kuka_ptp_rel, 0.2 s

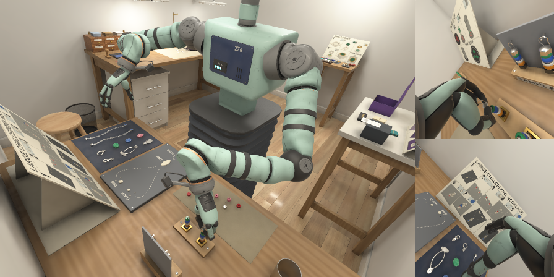R joints 43 66 -37 136 80 -108 103, 414 -217 219, 0 0 -100, 100 0 0, 81, tips 13 -10 103, 18 89 104, 3 90 105. L joints 33 33 -33 98 74 -156 172, 469 287 65, 0 0 -100, -26 -97 0, 3, tips 15 -27 90, 16 -48 91, 5 -37 54. Torso joints 302. Base. Camera 727 472 582, -63 -52 -57, -69 72 10

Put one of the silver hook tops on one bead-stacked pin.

L: PTP_REL {A1 0.00, A2 0.33, A3 -1.04, A4 -0.65, A5 -1.76, A6 2.69, A7 -1.30}
L: GRIP(0.0)
